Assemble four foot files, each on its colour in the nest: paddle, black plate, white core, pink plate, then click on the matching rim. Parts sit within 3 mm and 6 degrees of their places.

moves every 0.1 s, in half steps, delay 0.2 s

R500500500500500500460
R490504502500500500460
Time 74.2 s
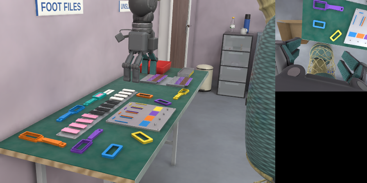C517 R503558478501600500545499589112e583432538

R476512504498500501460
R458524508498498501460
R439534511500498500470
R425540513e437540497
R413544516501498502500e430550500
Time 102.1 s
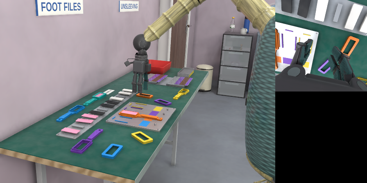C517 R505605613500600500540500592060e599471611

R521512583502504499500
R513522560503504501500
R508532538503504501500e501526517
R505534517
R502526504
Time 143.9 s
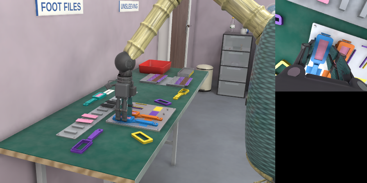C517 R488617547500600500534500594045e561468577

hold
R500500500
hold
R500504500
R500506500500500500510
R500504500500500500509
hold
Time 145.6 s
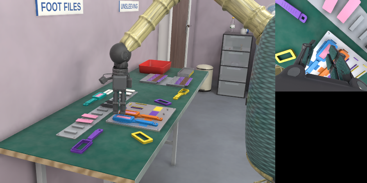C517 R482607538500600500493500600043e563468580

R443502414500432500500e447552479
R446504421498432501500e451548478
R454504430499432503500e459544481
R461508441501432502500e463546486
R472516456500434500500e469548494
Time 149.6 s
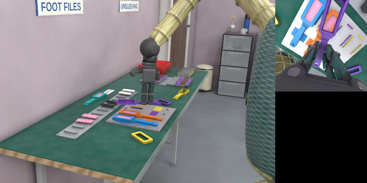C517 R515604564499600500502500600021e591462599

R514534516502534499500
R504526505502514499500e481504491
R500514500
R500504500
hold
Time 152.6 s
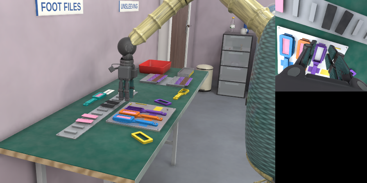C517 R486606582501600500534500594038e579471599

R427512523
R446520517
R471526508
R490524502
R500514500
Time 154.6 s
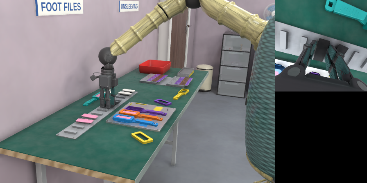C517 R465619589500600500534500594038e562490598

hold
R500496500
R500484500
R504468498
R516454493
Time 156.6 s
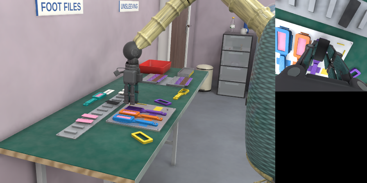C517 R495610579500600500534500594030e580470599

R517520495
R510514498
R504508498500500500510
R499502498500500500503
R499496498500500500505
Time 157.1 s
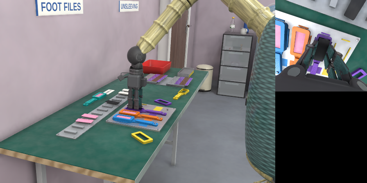C517 R499615578500600500534500594030e580470599

R500480500
R500464504e523488507
R492456532e533496520
R484462564500500500503e535506530
R478476590e529522537
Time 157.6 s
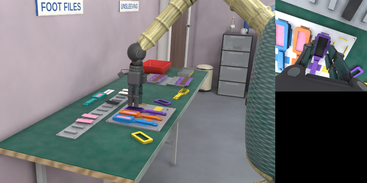C517 R499610579500600500533500594037e582469599

R475490603e521532539
R475498607e514538537
R475500607e509540535
R473500608e505540531
R473500608e500542526
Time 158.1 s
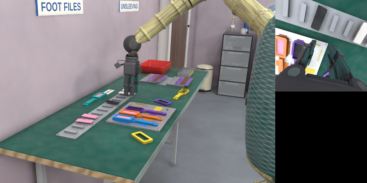C517 R493606605500600500534500594040e589475609

R474502601e496540521
R477504593e493538518
R482508578e491536515
R485514557e490532511
R492522532
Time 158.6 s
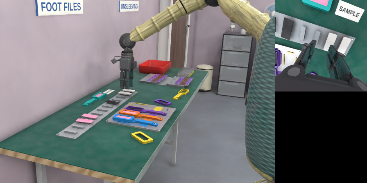C517 R486606632500600499534501594040e589487617

R496522511
R500514500
R499502498
hold
R499498498500502500500
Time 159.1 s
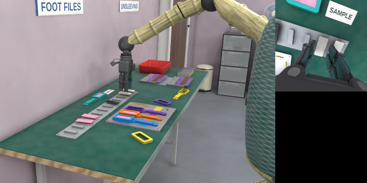C517 R485611639500600500534500594040e587493618

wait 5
R501498497
hold
hold
hold
R499512498
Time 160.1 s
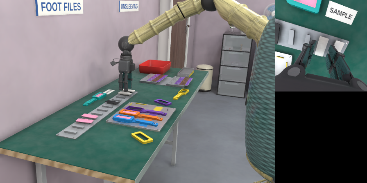C517 R485611638500600500534500594040e587493618

R499524498
R498530501
R498526501
R500516500
hold
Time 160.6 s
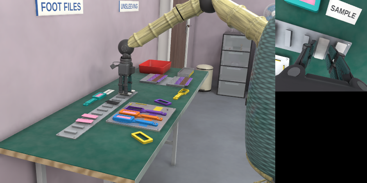C517 R484616638500600500534500594040e585495618

R501500497
R501500497500500500487
hold
hold
hold
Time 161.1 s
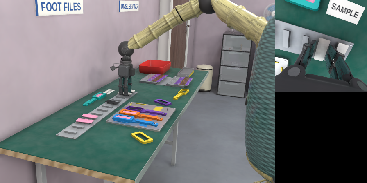C517 R484618638500600500534500594034e585496618

R500496500
R500480500
R500464496
R503450472e517468495
R509446446e519456489
R513460420e514450481
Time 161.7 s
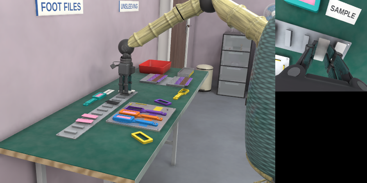C517 R484614638500600500534500594030e586493618

R515482400e505454476
R517496390e499458472
R518498392e493460470
R519498389500498500500e490462467
R518498392e487464466
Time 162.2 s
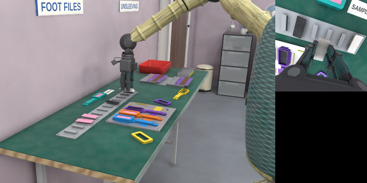C517 R488606616500600500534500594030e588481613

R516500397e483468466
R516502406497500499500e481474467
R513508420e481482471
R509514437e480490478
R504518465e482500488
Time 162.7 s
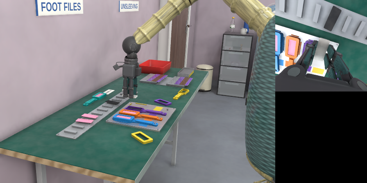C517 R493606588500600501534499594030e585471603

R501522487e488508497
R501514497
hold
R500498500
hold
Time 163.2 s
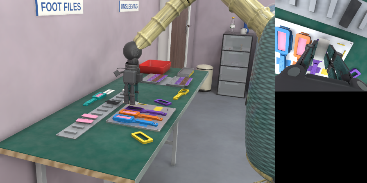C517 R494610579500600500534500594030e581470599

hold
hold
hold
R500500500
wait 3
R511508495
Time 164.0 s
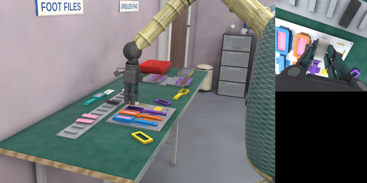C517 R494610579500600500534500594030e580471599

R523516492
R525520491
R519520494
R509516496
R502508499500500500510
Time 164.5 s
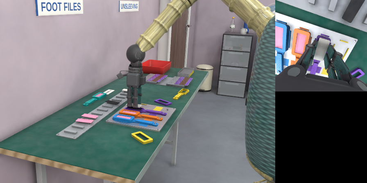C517 R498614578500600500533500594030e581470599

R500500500500500500503
R499496498500500500507
R499482498
R497468497e516488502
R480458485e507488495
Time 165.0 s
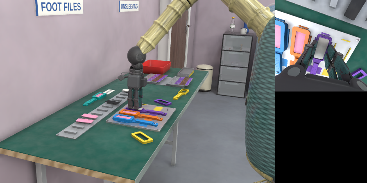C517 R499615578500600500534500594038e580470599

R460458467500498500500e486492482
R437470451502496499500e460502469
R423486440500496500500
R417498436500494500500
R416500438500494500500
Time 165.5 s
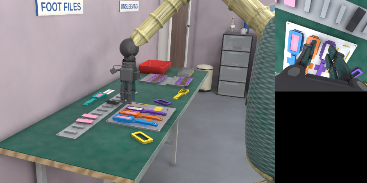C517 R489605570500600500532500595038e578468595

R418500438500496500500e437528460
R418498438498496501500
R418500438499494503500
R418500438501494502500
R426502441501496502500e446534456
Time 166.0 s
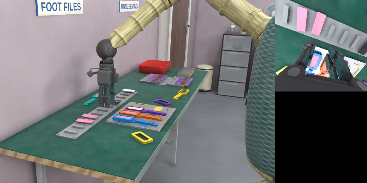C517 R466605553501600500527500596038e560475583

R434508448500496500500
R449516463498494501500
R461522471499494503500
R480524485
R496522495
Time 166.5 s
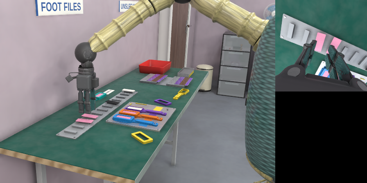C517 R448608540501600500522500597038e545485572

R501514502
hold
hold
hold
R500512500
R500526500500498500500
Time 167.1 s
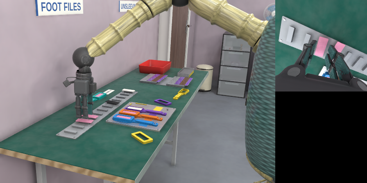C517 R446612538500600500522500598038e542488570

R500532500e491520504
R500526500e493516503
R500516500e494510501
R501508497e497504499
Re500502500
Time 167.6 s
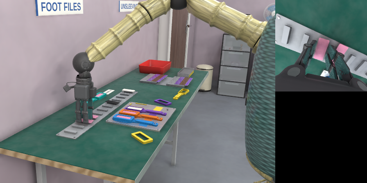C517 R446618538500600500521500598038e540491570

hold
hold
R500500500500500500489
R500500500
hold
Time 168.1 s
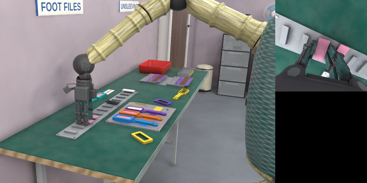C517 R446619538500600500521500598038e540492570

hold
R500496500
R500484500
R503466501
R512448508
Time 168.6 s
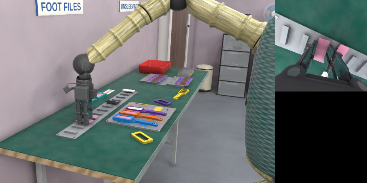C517 R446618538500600500521500598030e540492570

R524440520500502500500
R547454543500504500500e547456538
R567474558499506498500e557462551
R577490567499506498500e561466554
R578498568501506497500e559470550
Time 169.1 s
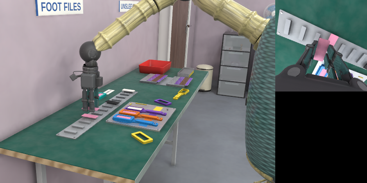C517 R454606545499600500523500597030e548482574

R578500568e561472550
R577500567500504500500e562474547
R577500567500506500500e564476546
R576500565500506500500e562480543
R572502560501506497500e559484540
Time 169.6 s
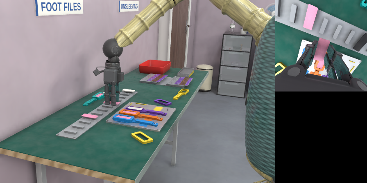C517 R475605563499600500528500596030e565474588

R563502553501506497500
R551510546
R539514533500504500500
R522520516500504500500
R507520506
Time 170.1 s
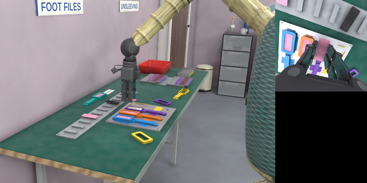C517 R493607578500600500532500595030e580470598

R500514500
hold
hold
hold
R511506495
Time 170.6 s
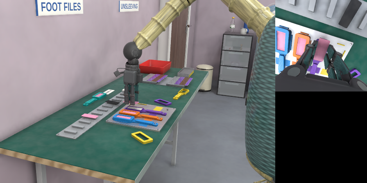C517 R494610580500600500533500594030e580470599

R522516490e503500501
R522520490e499504503
R517520495
R509514496
R504508498500500500510
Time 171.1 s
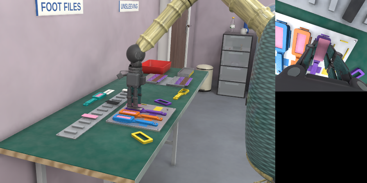C517 R498614578500600500533500594030e581470599

R500502500500502500503
R500496500500500500507
R499482498
R503470501500502500500
R518462516500510500500
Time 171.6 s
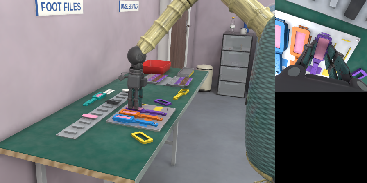C517 R499615578500600500533500594037e580471599

R534460533500516500523e551476512
R552472549500518500500e562480523
R567488563499520498500e567484528
R572496569499520498500e567488528
R571498567502520499500e568492525
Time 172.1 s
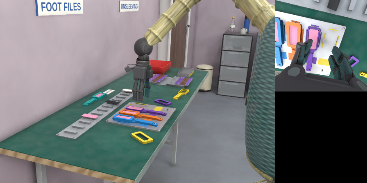C517 R508606586499600500544500590060e591465602

R571498567502520499500e568494525
R570500565499520498500
R562506562500518500500
R554510553502518499500
R541518539501520497500e521502508
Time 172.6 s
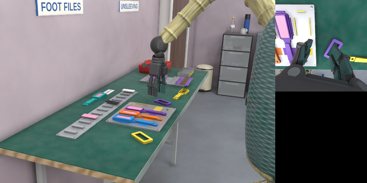C517 R527606605499600499561501580060e610463609

R526526526501518497500e503508507
R512528512502512499500
R503522503500506500500
R501512497
hold
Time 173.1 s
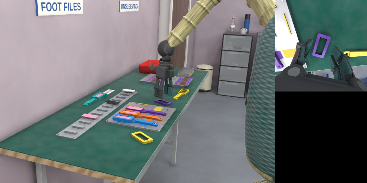C517 R535612613500600500572500570060e615464612

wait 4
R499498498
hold
hold
hold
R499512498
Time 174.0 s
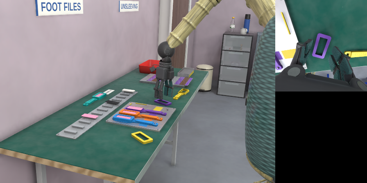C517 R535613612500600500572500570060e614464612

R497526499
R498530501
R500526500
R501516497
R501508497
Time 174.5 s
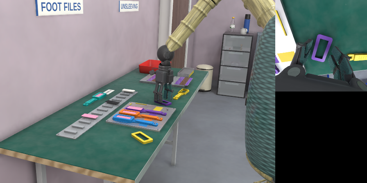C517 R535618612500600500572500570060e611466612

Re501502502
hold
hold
R499498498502500499460
R499498498502500499460
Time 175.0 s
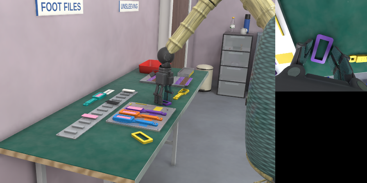C517 R535620612500600500572500570060e609467613

R500500500500500500460
R500500500500500500460
R500498500500500500490
R499484498500500500490
R499466498500498500490e527488501
